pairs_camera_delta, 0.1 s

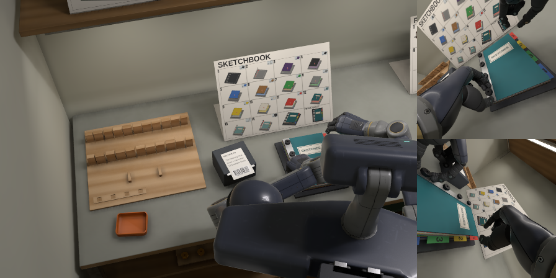R 430 -18 1707, -28 17 95, -87 -45 -17, 9, tips 15 30 124, 15 64 126, 6 44 74, -10 40 66, -21 39 60. L 311 130 1639, 5 63 78, 30 73 -61, 22, tips 15 -28 124, 23 -65 126, 6 -65 125, -10 -40 66, -21 -39 60. Base. Camera 1422, -4 -63 -77

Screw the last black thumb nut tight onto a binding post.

R: position x=+0 y=+0 z=+0 thumb thumb_x=+0 thumb_y=+0 thumb_z=+0 index index_x=+0 index_y=+0 index_z=+0 middle middle_x=+0 middle_y=+0 middle_z=+0 ring ring_x=+0 ring_y=+0 ring_z=+0 little little_x=+0 little_y=+0 little_z=+0 | L: position x=+0 y=+0 z=+0 rotation rx=+0.0 ry=+1.6 rz=+1.9 grip=-9 thumb thumb_x=-1 thumb_y=-3 thumb_z=+1 index index_x=+0 index_y=+6 index_z=+0 middle middle_x=+0 middle_y=+5 middle_z=+0 ring ring_x=+0 ring_y=+0 ring_z=+0 little little_x=+0 little_y=+0 little_z=-1
